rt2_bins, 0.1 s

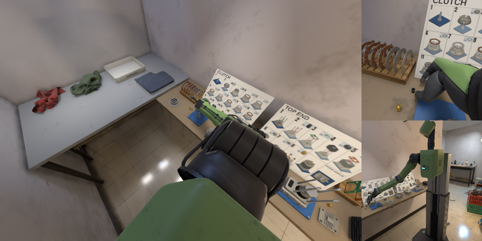R 427 -654 43, 45 -10 -89, -16 -99 3, 16, tips 15 25 124, 15 68 125, 6 44 75, -10 40 66. Base. Head -49 54. Camera 97 -55 766, 38 -44 -81, -75 -66 0

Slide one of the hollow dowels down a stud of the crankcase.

0 131 127 123 130 127 129 214 128 128 128 128 128 128 128 128 128 128 128 128 128 128 128 128 128
